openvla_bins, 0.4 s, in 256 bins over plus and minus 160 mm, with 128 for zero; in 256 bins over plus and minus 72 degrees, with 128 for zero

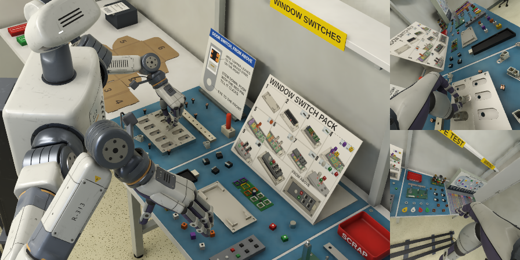R -37 169 1140, 0 78 63, 100 3 -4, 96, tips 15 -12 123, 21 106 124, 4 106 125, -13 107 122, -28 104 102. L -80 -29 2160, 4 81 59, -80 -33 50, 2, tips 15 -34 124, 16 -57 126, 7 -45 63, -10 -43 56, -22 -42 51. Base. Camera 1392, 0 -78 -63

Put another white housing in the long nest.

128 128 128 128 128 128 255 128 128 128 128 128 128 128 128 128 128 128 128 128 128 128 145 133 135 128 144 141 0 128 128 128 128 128 128 128 128 128 128 128 128 128 128 128 128 128 128
